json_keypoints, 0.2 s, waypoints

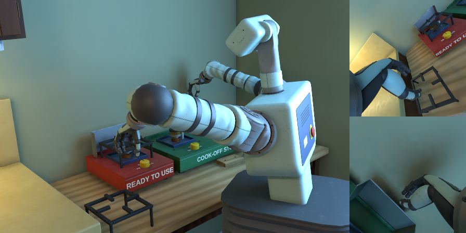R 600 -619 234, 18 -6 -98, 92 -35 19, 10, tips 13 28 104, 20 50 105, 6 51 105. L 441 221 263, 0 0 -100, -99 17 0, 50, tips 13 -8 104, 20 -71 105, 6 -71 106. Base. Camera -240 1209 724, 44 -85 -28, -89 -45 -4
{"right": {"points": [579.0, -611.5, 351.9, 586.2, -613.3, 231.2, 614.1, -623.9, 236.8], "thumb": [12.8, 27.8, 104.2], "index": [19.8, 50.5, 105.5], "middle": [5.8, 51.2, 104.9]}, "left": {"points": [440.5, 220.9, 383.0, 406.0, 227.2, 263.0, 475.1, 215.1, 263.0], "thumb": [13.0, -8.2, 104.5], "index": [19.9, -70.7, 105.4], "middle": [5.6, -71.3, 105.5]}, "base": [0.0, 0.0, 0.000]}

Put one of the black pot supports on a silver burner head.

{"right": {"points": [562.3, -607.5, 362.0, 556.4, -605.1, 239.1, 608.0, -620.7, 248.5], "thumb": [12.8, 13.5, 104.2], "index": [19.9, 65.4, 105.5], "middle": [5.8, 65.1, 104.9]}, "left": {"points": [440.3, 221.2, 383.1, 405.8, 227.3, 263.1, 474.8, 215.2, 263.1], "thumb": [13.0, -8.3, 104.5], "index": [19.9, -70.8, 105.4], "middle": [5.6, -71.1, 105.5]}, "base": [0.0, -0.1, 0.000]}
